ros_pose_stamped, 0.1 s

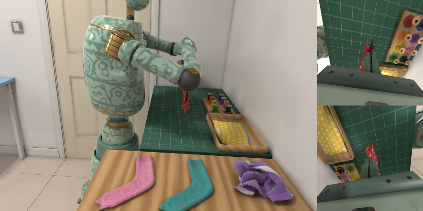R 381 -37 179, 8 1 -100, -100 3 -8, 2. L 391 153 175, 7 1 -100, 100 -4 7, 2. Base. Camera 270 -1186 521, -3 93 -36, 100 5 4
right_pose: {position: {x: 0.3809, y: -0.0374, z: 0.1785}, orientation: {x: -0.697, y: 0.716, z: -0.025, w: 0.032}}
right_gripper: {position: 0.0020}
left_pose: {position: {x: 0.3914, y: 0.1528, z: 0.1747}, orientation: {x: 0.721, y: 0.692, z: 0.030, w: 0.022}}
left_gripper: {position: 0.0021}
base: {forward: 0.0000, left: 0.0000, turn_left: 0.000}

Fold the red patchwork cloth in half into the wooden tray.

right_pose: {position: {x: 0.3902, y: -0.0675, z: 0.1810}, orientation: {x: -0.697, y: 0.715, z: -0.036, w: 0.040}}
right_gripper: {position: 0.0000}
left_pose: {position: {x: 0.3995, y: 0.1236, z: 0.1772}, orientation: {x: 0.717, y: 0.695, z: 0.037, w: 0.033}}
left_gripper: {position: 0.0037}
base: {forward: -0.0001, left: 0.0000, turn_left: 0.000}
